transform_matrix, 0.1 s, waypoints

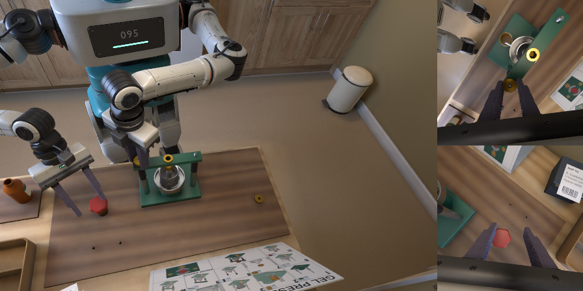R 458 -239 139, 40 12 -91, 31 -95 1, 60. L 435 -83 232, 0 0 -100, 86 51 0, 29. Base. Camera 840 -124 860, -48 35 -81, 44 89 12
right matrix: 0.863 0.310 0.399 0.458 0.285 -0.951 0.123 -0.239 0.418 0.007 -0.909 0.139; gripper: 0.060
left matrix: -0.515 0.857 -0.002 0.435 0.857 0.515 0.000 -0.083 0.001 -0.001 -1.000 0.232; gripper: 0.029
base: 0.000 0.000 0.000

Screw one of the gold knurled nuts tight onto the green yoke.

right matrix: 0.858 0.317 0.403 0.458 0.289 -0.948 0.130 -0.238 0.424 0.005 -0.906 0.140
left matrix: -0.510 0.860 -0.002 0.435 0.860 0.510 0.000 -0.083 0.001 -0.001 -1.000 0.233; gripper: 0.038
